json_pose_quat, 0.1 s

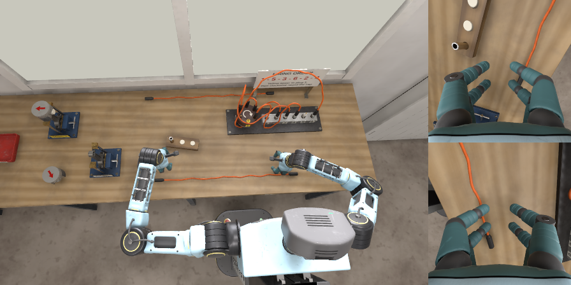R 387 -94 91, 17 18 -97, 97 -20 13, 32, tips 18 -24 131, 19 24 131, -19 24 131, -19 -24 131. L 422 443 133, 17 -10 -98, -97 -21 -15, 32, tips 18 24 131, 19 -24 131, -19 -24 131, -19 24 131. Base. Camera 114 255 1306, 31 -4 -95, -6 -100 2
{"right": {"position": [0.387, -0.094, 0.091], "rotation": [0.015, -0.764, -0.633, -0.124], "gripper": 0.032, "thumb": [0.018, -0.024, 0.131], "index": [0.019, 0.024, 0.131], "middle": [-0.019, 0.024, 0.131], "ring": [-0.019, -0.024, 0.131]}, "left": {"position": [0.422, 0.443, 0.133], "rotation": [0.015, -0.772, 0.628, -0.101], "gripper": 0.032, "thumb": [0.018, 0.024, 0.131], "index": [0.019, -0.024, 0.131], "middle": [-0.019, -0.024, 0.131], "ring": [-0.019, 0.024, 0.131]}, "base": [0.000, 0.000, 0.000]}

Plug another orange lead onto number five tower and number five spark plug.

{"right": {"position": [0.368, -0.126, 0.075], "rotation": [0.008, -0.733, -0.678, -0.052], "middle": [-0.019, 0.025, 0.131]}, "left": {"position": [0.390, 0.461, 0.099], "rotation": [0.009, -0.735, 0.677, -0.040]}}
